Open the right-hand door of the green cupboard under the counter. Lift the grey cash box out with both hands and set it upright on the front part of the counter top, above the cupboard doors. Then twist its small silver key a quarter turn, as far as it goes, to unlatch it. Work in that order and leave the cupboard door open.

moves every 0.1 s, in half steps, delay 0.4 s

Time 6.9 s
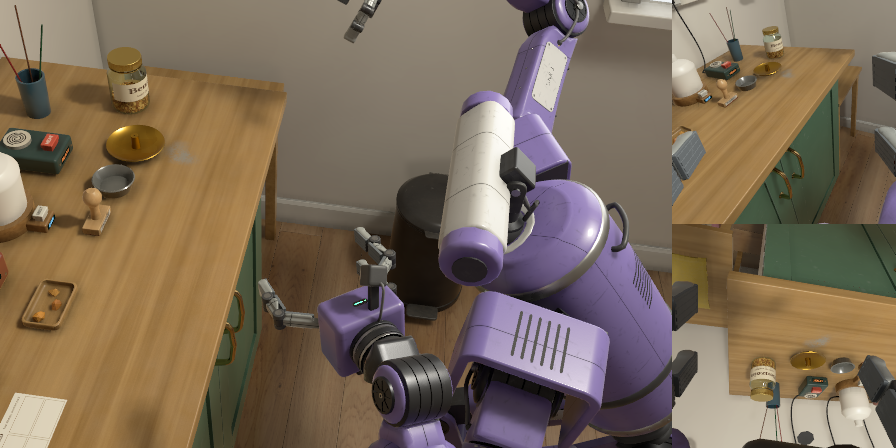C545 R521693575459591493490488401128e615685578 L506694424456521587589496546128e543749322

hold
R494498490500498500500
R485496470497496501494
R473494447497494501500
R462490430497490501490
R454490416495486501500
R450494407494482503495e422514524
R447496403493480505500
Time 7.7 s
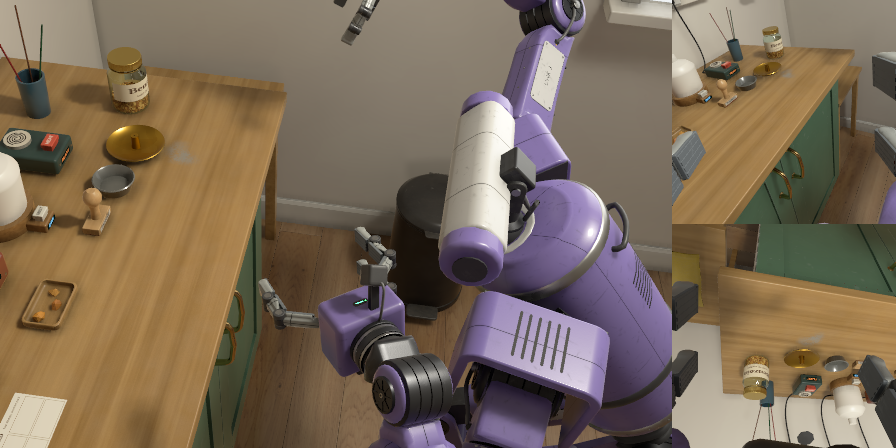C545 R518693568459591491493487401122e611685579 L506694424456521587589496546128e543749322

R447500403490476506495
R447504403490474506500
R448506401491474508494
R450510402489472507500e402532502
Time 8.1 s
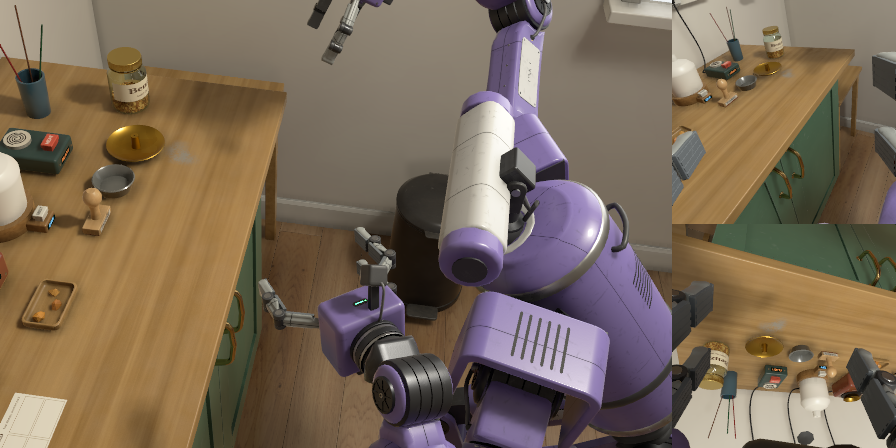C545 R507691548459590483506484401113e594687584 L506694424456521587589496546128e543749321

R453512401488470509494
R456518399485468510500
R460524401485466510493
R465526404482466511500
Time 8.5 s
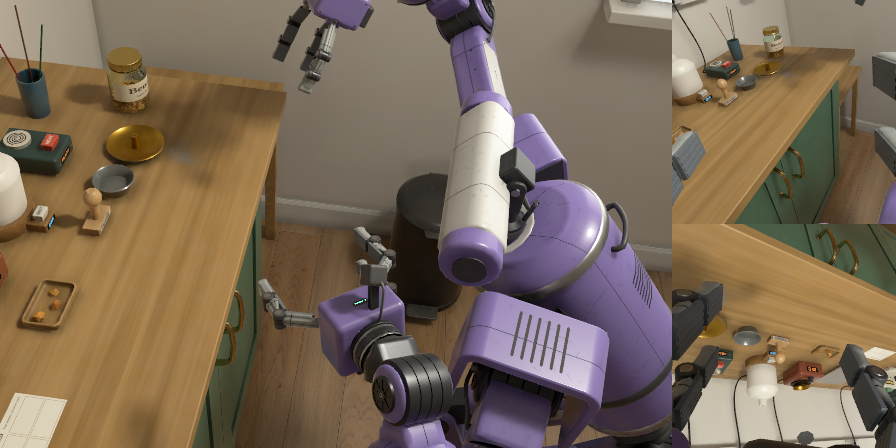C545 R497692529460587470523478405101e575693586 L506694424456521587589496546128e543749321

R475530407480468511493
R485536413480470511500
R494540418477470512492e486538501
R504544424474472513500
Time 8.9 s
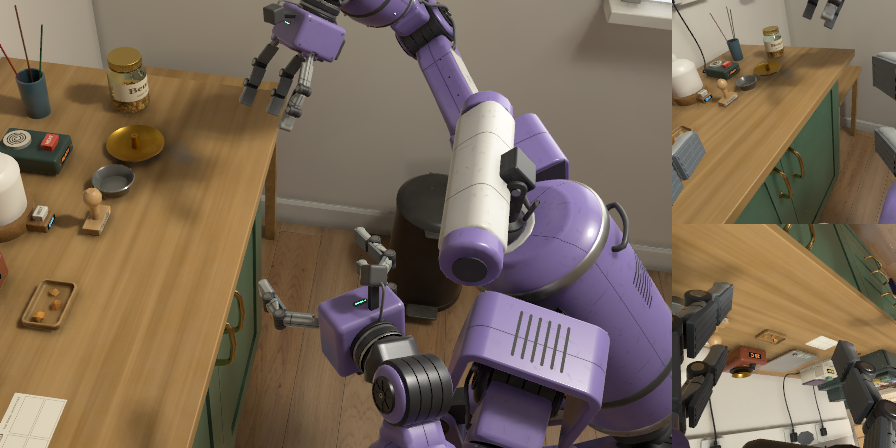C545 R487697504465579450551471419089e553702583 L505694424456521587589496546128e543749322

R515550430474474513491
R522556437471476514500
R529562445469480514490
R536570458469484517500e550556517
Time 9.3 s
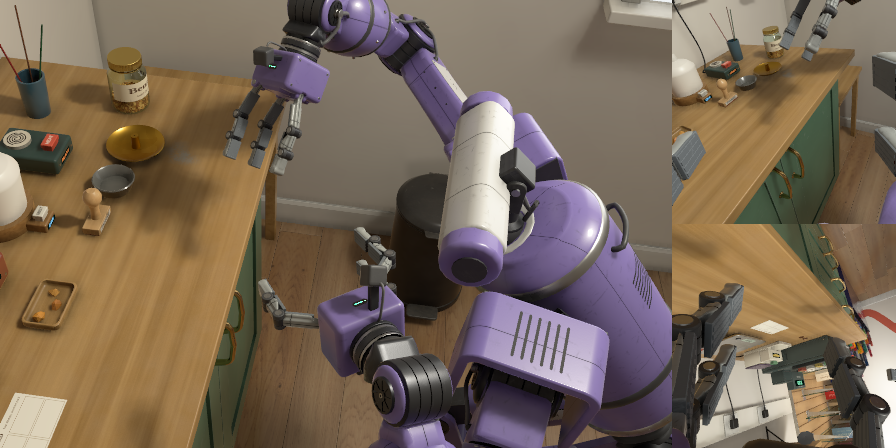C545 R486706485473566430570464439074e548711583 L505694424456521587589496546128e543749321

R538576469471486518500e557562517
R539578481473490519491e563580515
R533578494476496518500e565598507
R529578503479500520491e571612497
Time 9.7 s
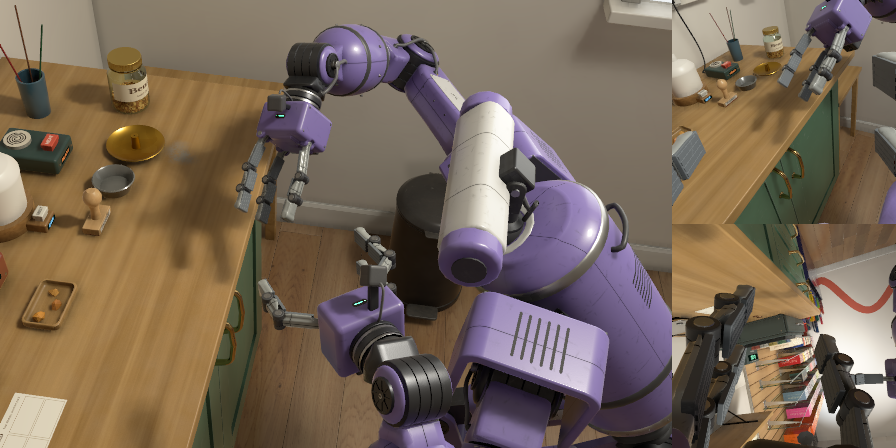C545 R492719472479546414583462459057e555723586 L506694424456521587589496546128e543749322

R525586512482506524500e588626483
R522596522482510527496e610636469
R513600530485516526500e620630451
R504598533488522525500
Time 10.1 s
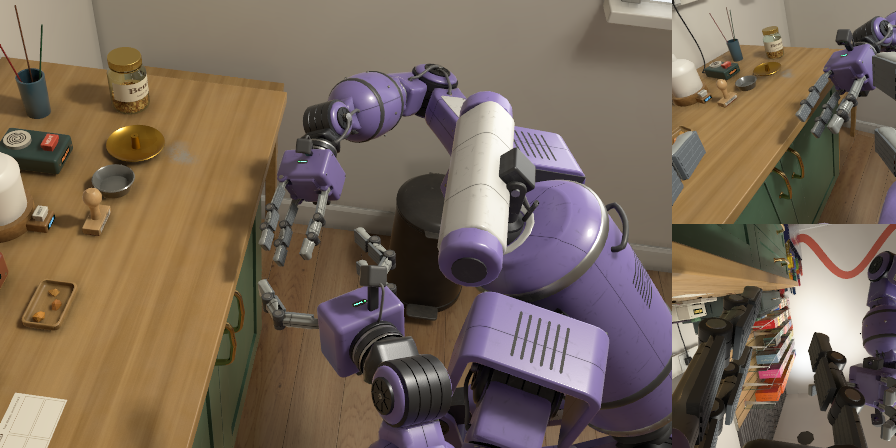C545 R499734470478527406589467469046e565738588 L506694424456521587589496546128e543749322

R498590531492528523500
R492582530495530520500
R486576529499532518500
R482572527499536513500
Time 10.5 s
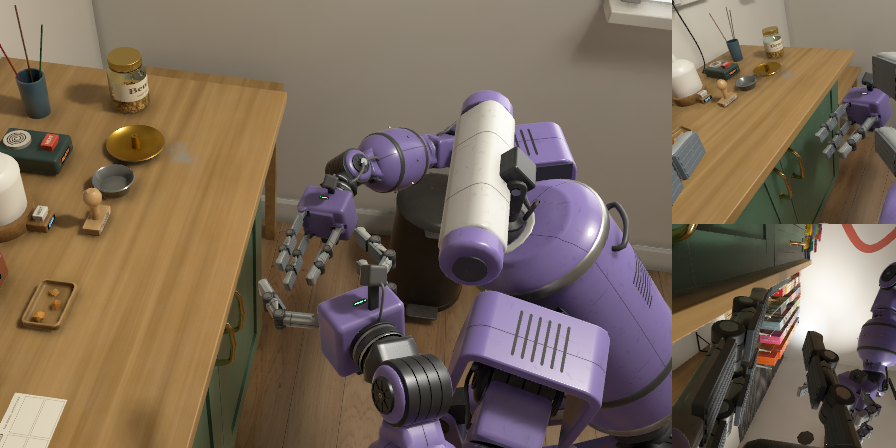C545 R502758477462507408591483461037e596774576 L506694424456521587589496546128e543749322

R480566523500536512500
R479560520501536510500
R478552518500534507500
R479544513501532505500
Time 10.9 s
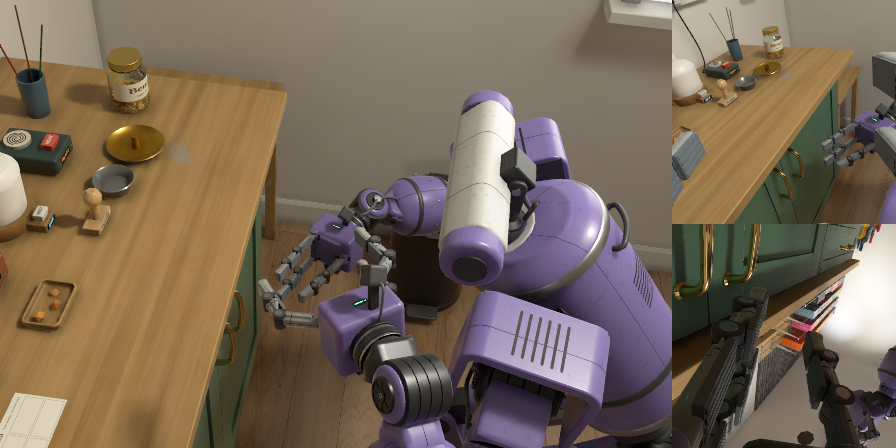C545 R499776483439497421579494440037e616789558 L506694424456521587589496546128e543749322

R482534511500526504500
R487522506501518503500
R494510503
R499504502
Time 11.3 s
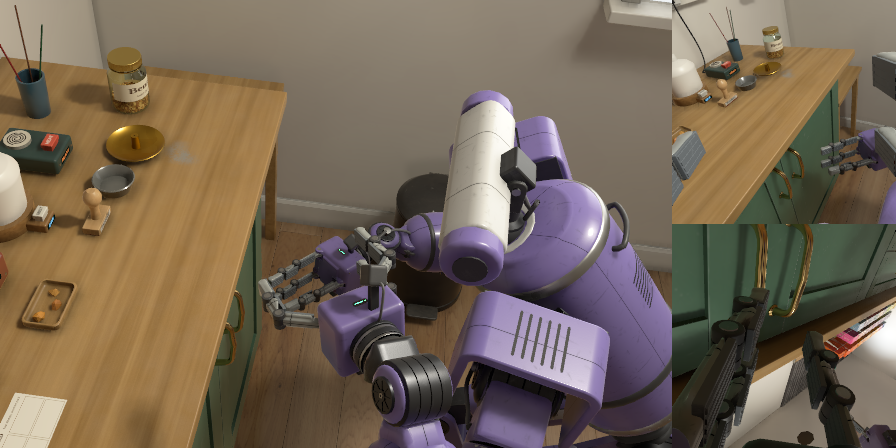C545 R495787487421492439561499421037e626798541 L506694424456521587589496546128e543749322

hold
hold
R483498493499502502497
R467496486495504504494
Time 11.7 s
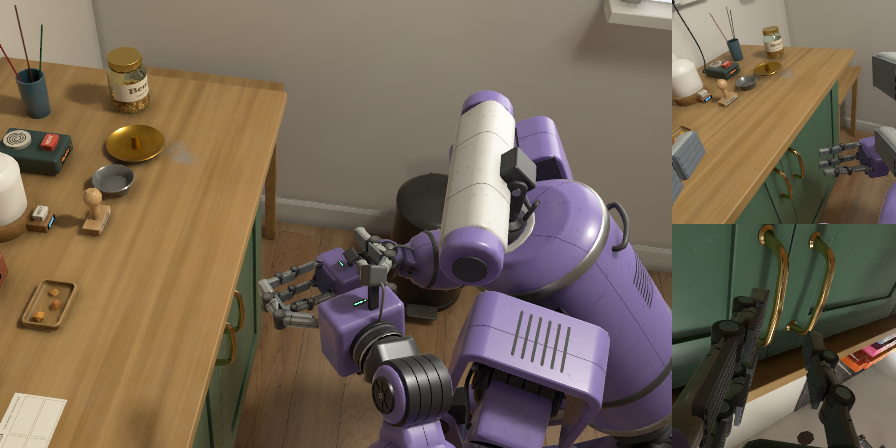C545 R493790488417491445555500416037e628800535 L506694424456521587589496546128e543749322

R457494482495506504500
R454494480498506503500
R455494479499502502500
R460494477499500502500
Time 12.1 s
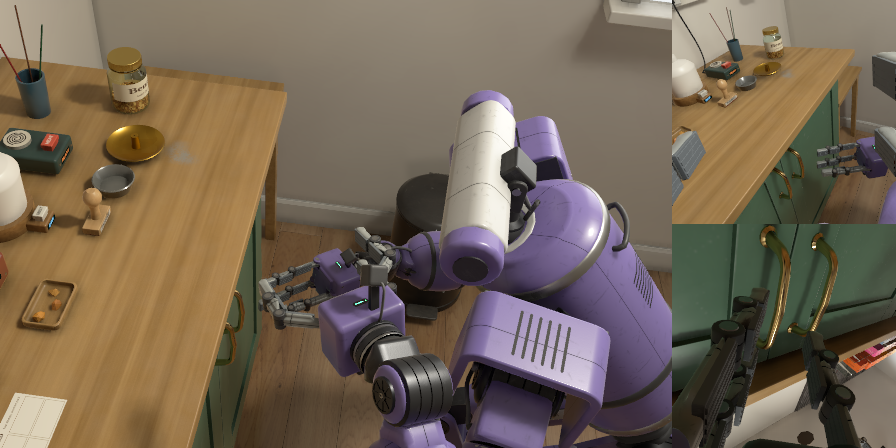C545 R489790486416489447554500416037e624802533 L506694424456521587589496546128e543749322

R467496481
R476496486
R486498492
hold
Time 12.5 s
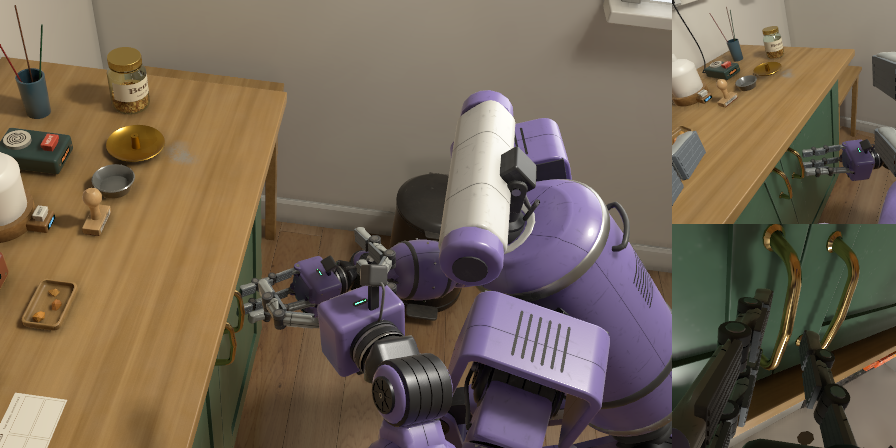C545 R479789481415486449552500414031e613806534 L506694424456521587589496546128e543749322

hold
R502500501500500500469
hold
hold
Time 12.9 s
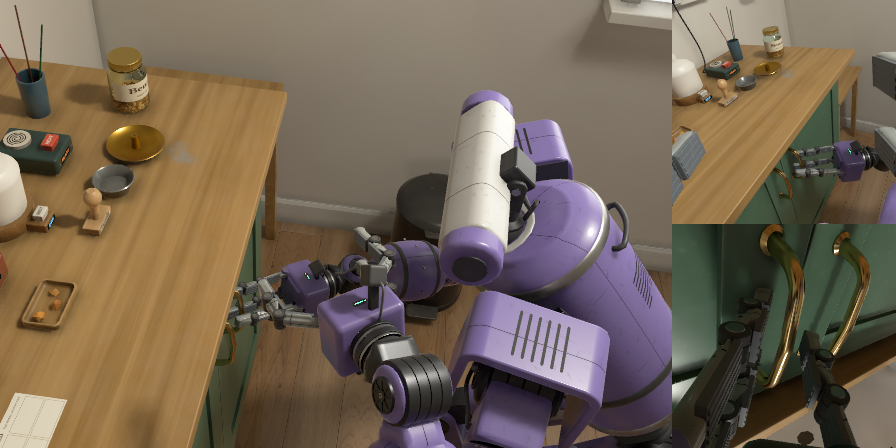C545 R476788479415486449552500414031e608806536 L506694424456521587589496546128e543749322

hold
hold
hold
hold
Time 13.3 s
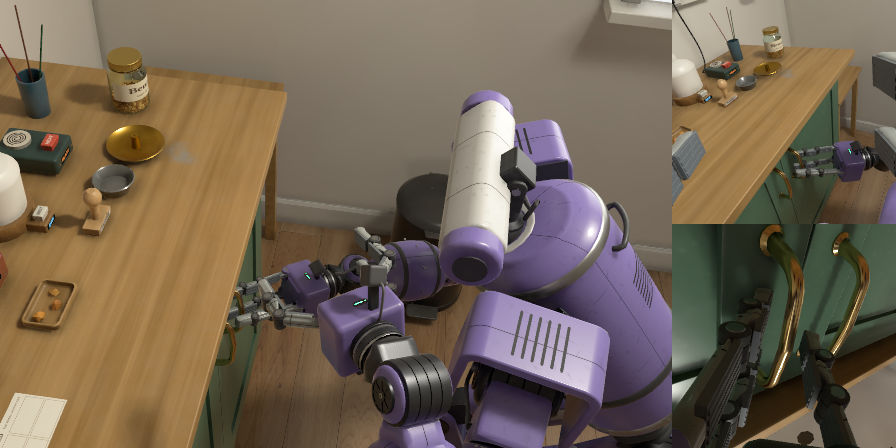C545 R476788479415486449552500414031e608806536 L506694424456521587589496546128e543749322

hold
hold
hold
R509500501502498501500
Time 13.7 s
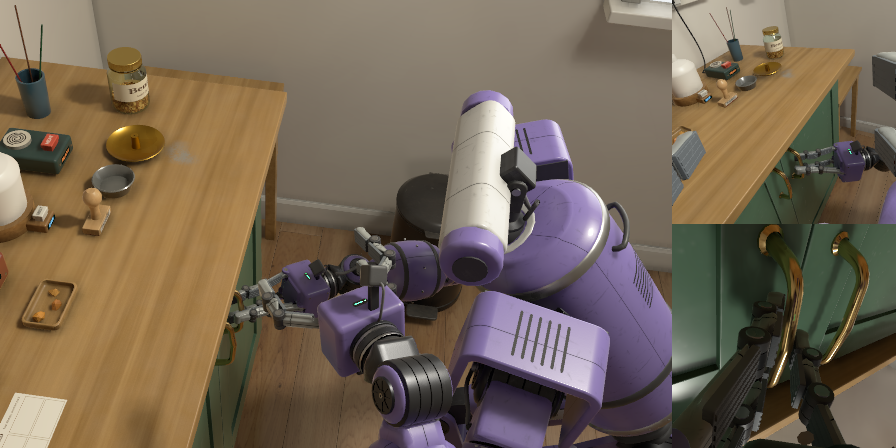C545 R476788479415486449551499414012e608806536 L506694424456521587589496546128e543749322

R525502501503494499500
R546502501503488499500
R564502502503484499500
R581502507503480499500
R594502512504478498500
R600502518504478498500
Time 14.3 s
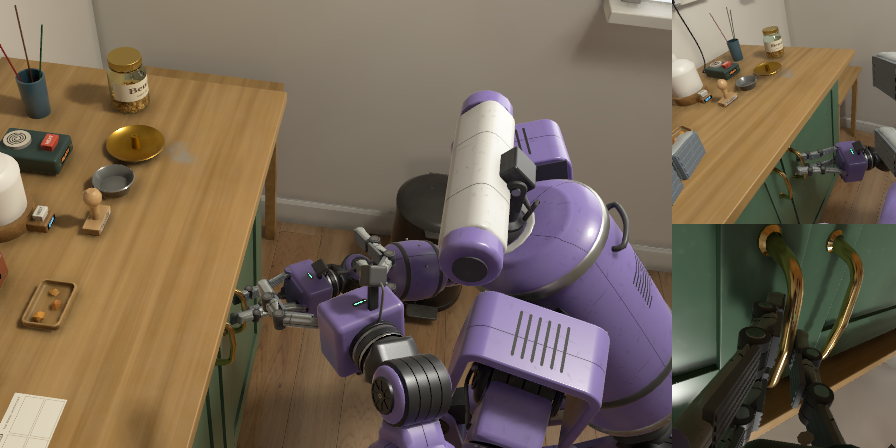C545 R480788479417487446554499416012e613805535 L506694424456521587589496546128e543749322

R600502523504478498500
R599502529504480498500
R596502534504484498500
R594502540504486498500
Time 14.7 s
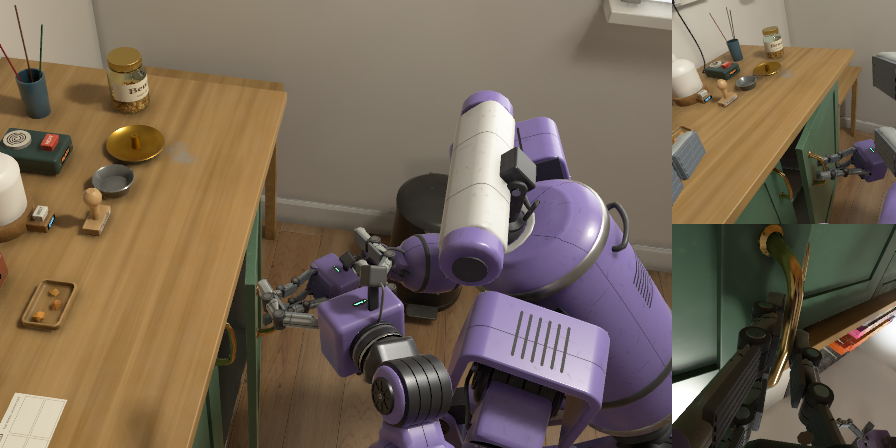C545 R498788481426487434567499425012e630799535 L506694424456521587589496546128e543749322

R592502544504488498500
R590502549504490498500
R587502554503490499500
R582502558503492499500
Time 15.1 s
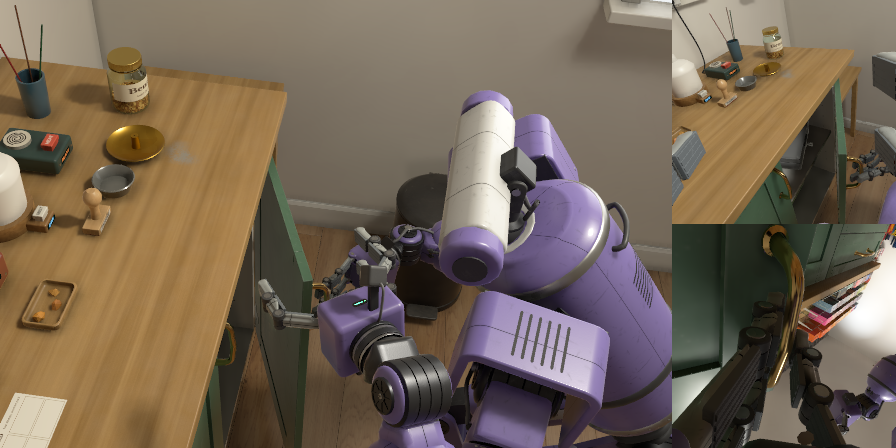C545 R520788488436489424577499436012e646787536 L506694424456521587589496546128e543749322

R580502562504494498500
R577504567
R572504571504498498500
R568504574504500498500
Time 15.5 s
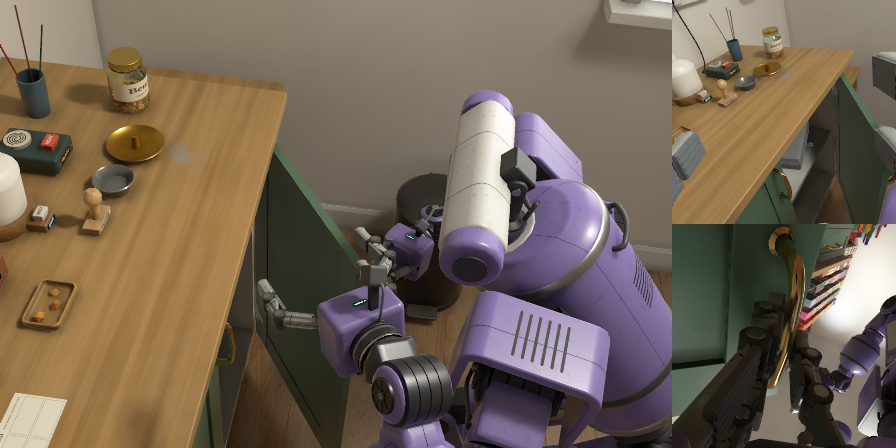C545 R540788500443491419582500442012e659775536 L506694424456521587589496546128e543749322

R564504578504502498500
R559504582505504496500
R555504585505506496500
R551504589505508496500
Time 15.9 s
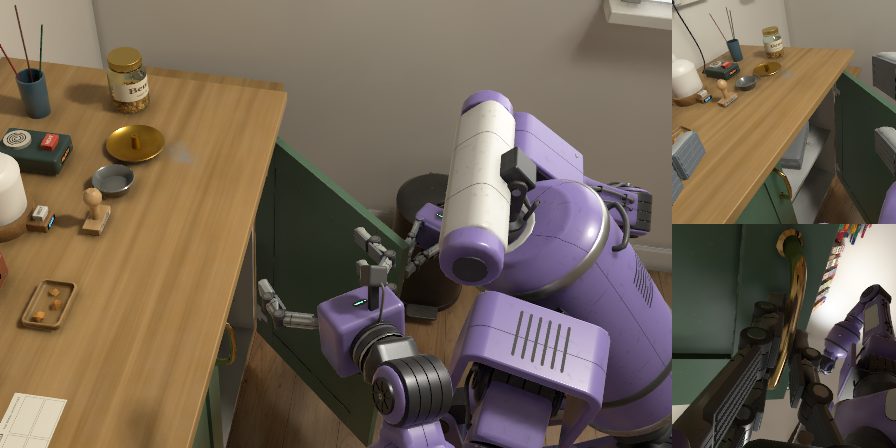C545 R557788515444493417583500444011e666764536 L506694424456521587589496546128e543749322

R545504590505508496500
R541504593506510494500
R536506594506512494500
R532506597504514493500
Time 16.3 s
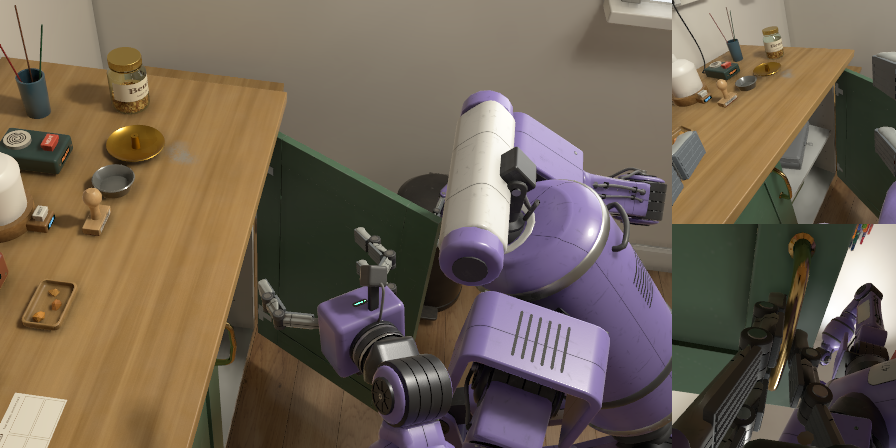C545 R570788534441496419581500441010e669758538 L506694424456521587589496546128e543749322

R526506600504518493500
R522506602505518491500
R518506602505520491500
R510506603505522491500
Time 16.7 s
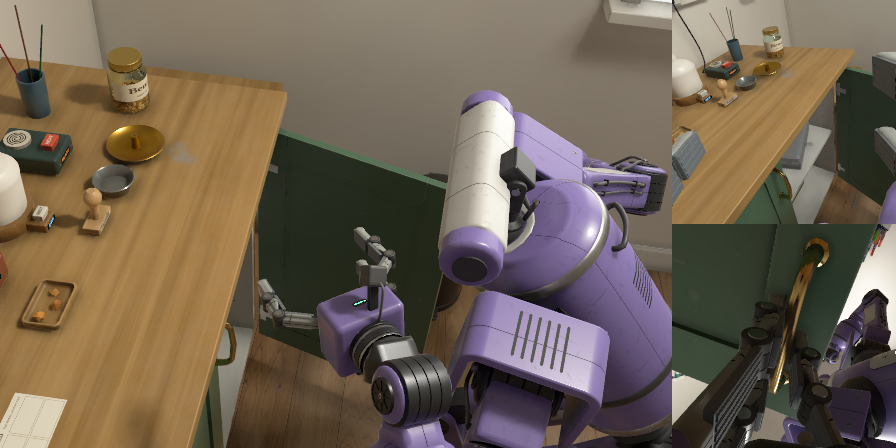C545 R578788553437499423577501437010e668756541 L506694424456521587589496546128e543749322

R505506604503524490500
R500506601502524492500
R495506594502524492500
R493506577503522490500
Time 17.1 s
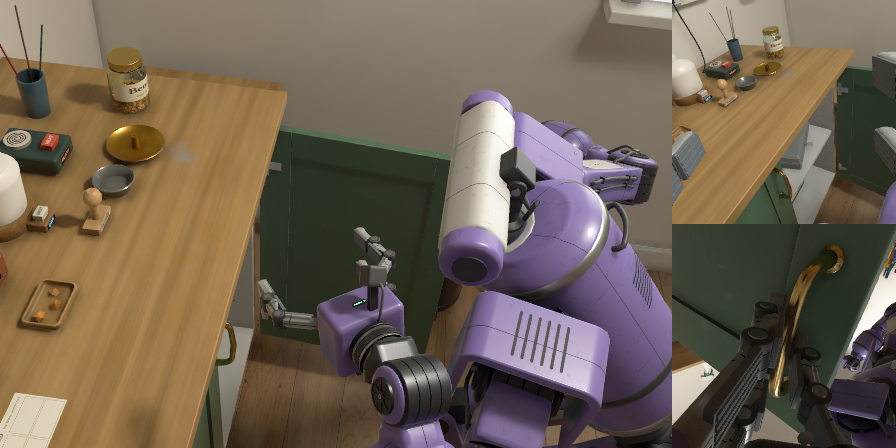C545 R582788578426504433567501426010e663755550 L505694424456521587589496546128e543749322

R493506556502518492500
R496506535500510493522
R500506516499506495500
hold
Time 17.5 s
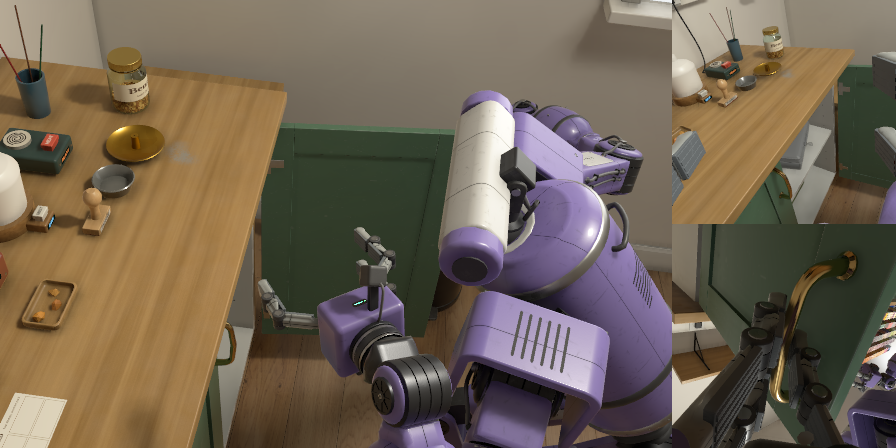C545 R581788599416509446554501416010e657755556 L506694424456521587589496546128e543749322

hold
hold
R497500501
hold
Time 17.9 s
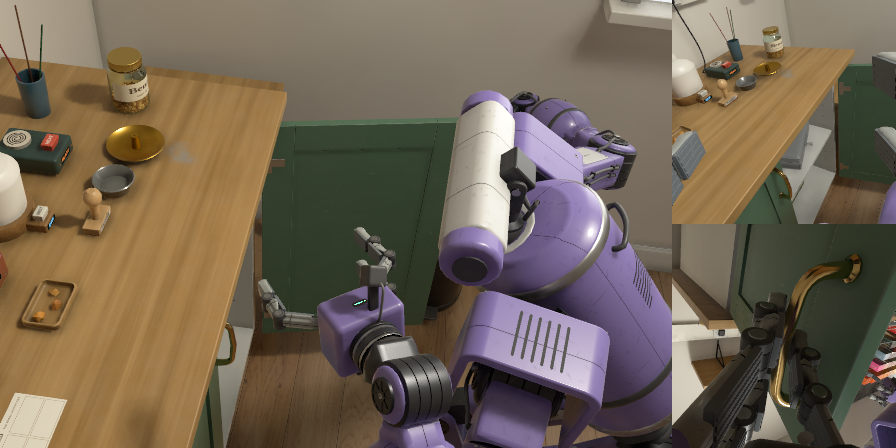C545 R580789605413512452549501413019e657755558 L506694424456521587589496546128e543749322

hold
hold
R517498510498500499500 L499488513495502497500
R537496519497502498500 L499472530491504492500
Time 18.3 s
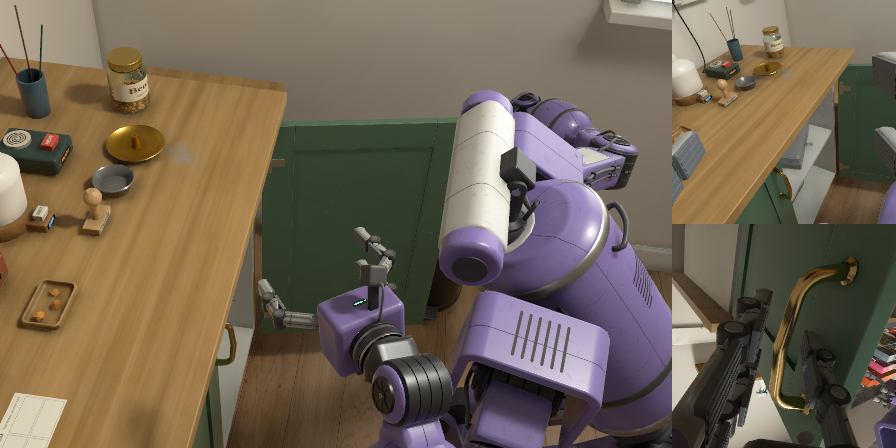C545 R580789605413512452548500412032e657754558 L506694424456521587589496546128e543749322

R557496530490508497500 L503456548485508489500
R567496536483514493500 L505446560480514486500
R566498533476518489500 L506442570481520485500
R559500527472520489500 L505444572486526485497
R550500522471520490500 L505466560498528487500
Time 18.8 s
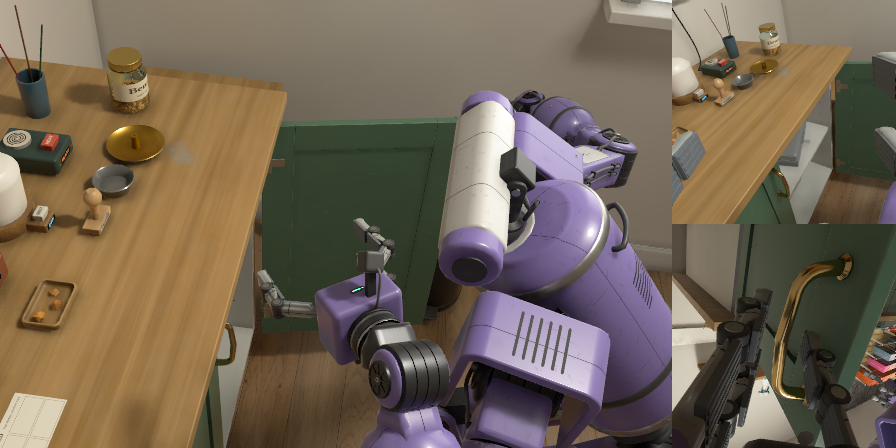C545 R584788607413512453547498412032e656754558 L505691427458526587589495545128e542739320

R542502515471520490500 L505490544511530488496
R534502508469522489500 L502516524521528487500
R530502503471522490500 L502534508528524488496
R528504500470520492500 L504548500530520487500
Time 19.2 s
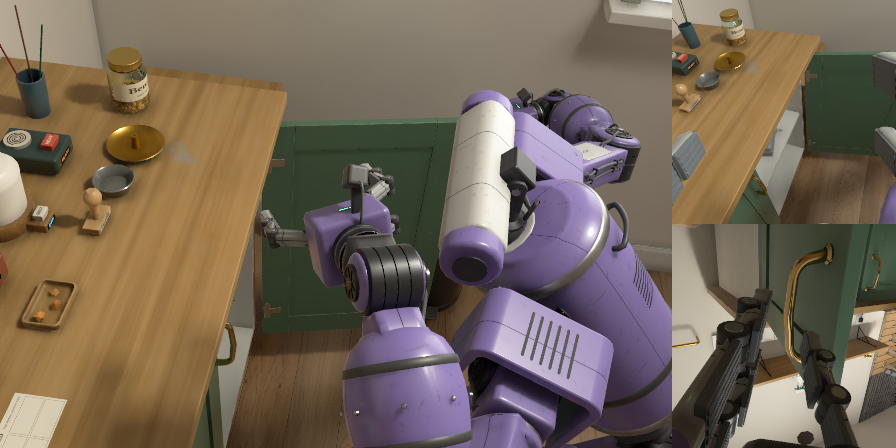C545 R600788615407512464533477408032e658750558 L506678444478543587595489530128e546692322

R527504497469520494500 L505556499531518483500e481590485
R521506491469520494500 L504562498530516480500
R519508488469520494500 L500568496528512479500
R515506481470518497500 L499574497526508478500
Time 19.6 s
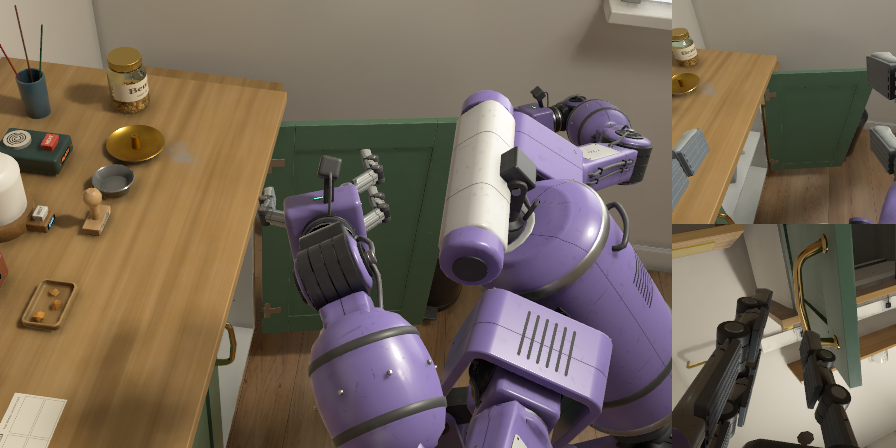C545 R608788617403512477515454412032e664748553 L507683449499529596597477508123e544701321

R512506475468518496500 L497580501526506475497
R508508466468518496500 L498584508525502473500
R504510456468518496500 L496588511521496471496
R498512448467516497500 L492594518519490471500
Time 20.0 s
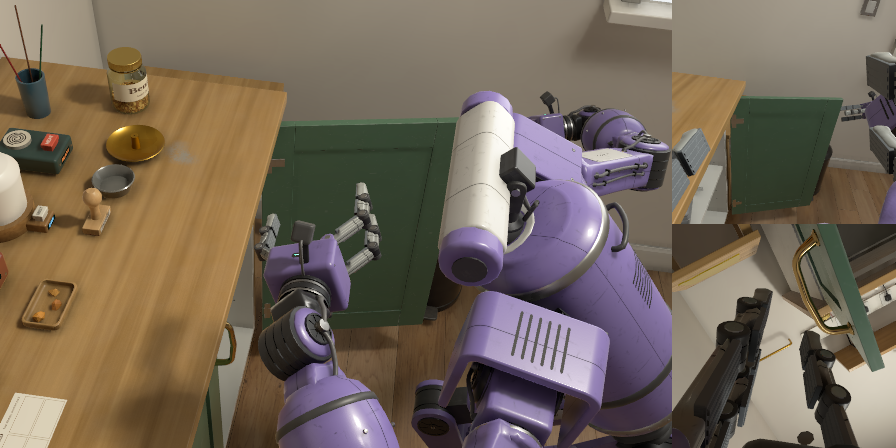C545 R612790615401512489500434425032e670745545 L508697448512506599592463491123e541724319

R491512439467516497500 L491596525514486471500
R481514429467514497500 L489594531511482472500
R473516422467514497509e523464444 L486592533509478473500
R463516419465512496500 L485592538506476473500
